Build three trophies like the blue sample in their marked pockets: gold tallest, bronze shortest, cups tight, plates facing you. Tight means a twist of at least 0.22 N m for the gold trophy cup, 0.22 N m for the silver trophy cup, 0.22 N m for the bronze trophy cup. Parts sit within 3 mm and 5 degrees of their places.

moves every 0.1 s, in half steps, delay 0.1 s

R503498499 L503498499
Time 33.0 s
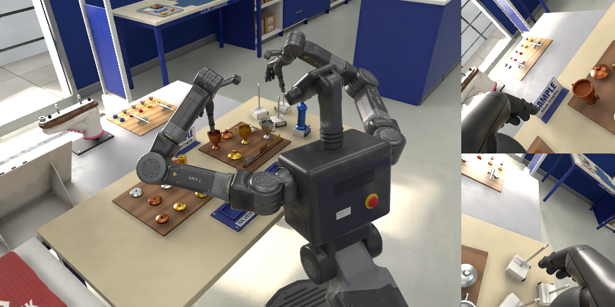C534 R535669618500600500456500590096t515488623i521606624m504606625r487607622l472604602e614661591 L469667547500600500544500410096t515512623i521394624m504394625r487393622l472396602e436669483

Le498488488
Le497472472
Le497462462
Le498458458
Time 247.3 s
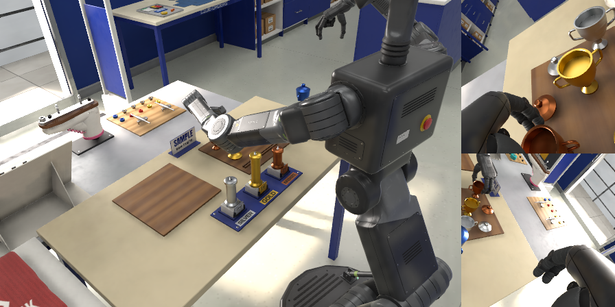C534 R595634652500600500401500514069t515505624i523589626m507588626r490540566l479539560e663624601 L472708591500600500459500409055t515487624i524418625m507416625r490460565l478461559e490652500

Lt500502500i500511500m500512500
Lt501494499i500501499m500500499
Lt501484497i499502499m499500498r500500497l501500498
Lt502474495i499503499m499502498
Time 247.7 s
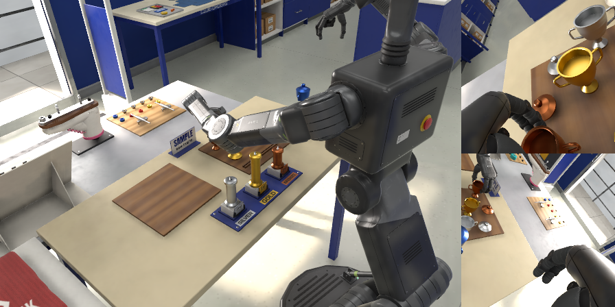C534 R595634651500600500401500514069t515505624i523589626m507588626r490540566l479539560e663624601 L472709591500600500459500409049t515489625i524425626m507425626r490460566l478461560e490652500

Lt501479496i499508499m500506498r500500497l501499497
Lt502481497i499513499m500511498r500500497l501499497
L500496496r500500497
Lr500500497l500500498
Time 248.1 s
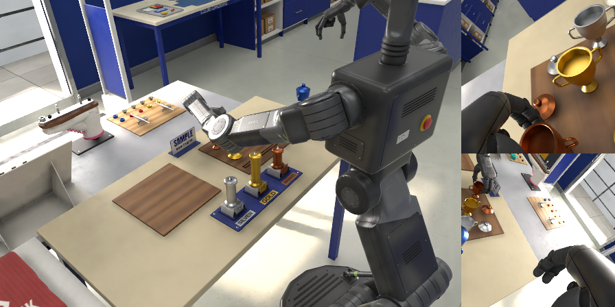C534 R595634651500600500401500514069t515505624i523589626m507588626r490540566l479539560e663624601 L472709591500600500459500409047t515483624i524421625m506421625r490460562l479460556e490652500

Lt502479496i499511498m500509498r500500497l500500498
hold
Lr500499497l500499498
L502482494
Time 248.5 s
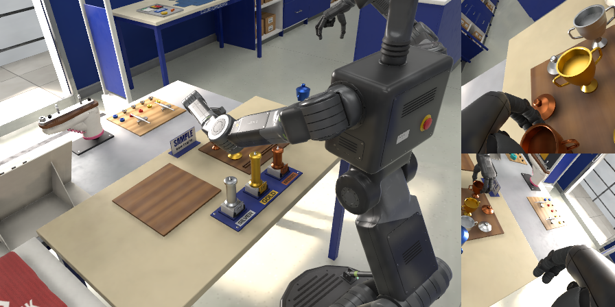C534 R595634652500600500401500514069t515505624i523589626m507588626r490540566l479539560e663624601 L472709591500600500459500409047t515484624i524422625m506422625r490460559l479460554e490652500

L505460493
L519440482500498500500r499499499l500499499e472492464
L544434464501496498500
L567440446501494498500
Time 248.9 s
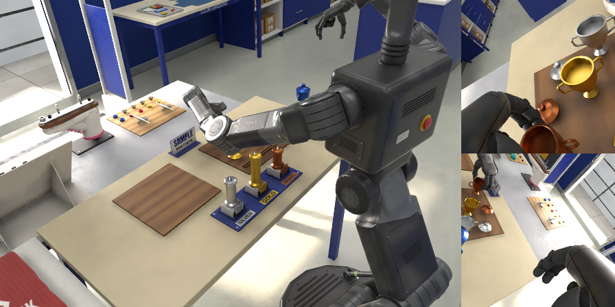C534 R595634652500600500401500514069t515505624i523589626m507588626r490540566l479539560e663624601 L474702590500600500459500409047t515484624i524422625m506422625r490459557l479459552e487651496

L583448433501492498500r500498499l500500499
L592456428499492497500
L595460425499492497500
L594460427499490497500
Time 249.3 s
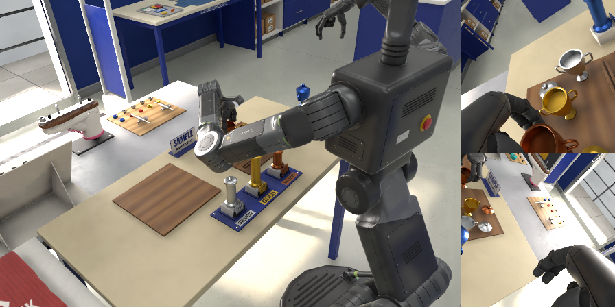C534 R595634651500600500401500514069t515505624i523589626m507588626r490540566l479539560e663624601 L490691577500600500464500407047t515484624i524422625m506422625r490457556l478458551e481654479

L594460427499490497500
L593460429499492497500
L592460428498492499500
L592460428498492499500e495496481
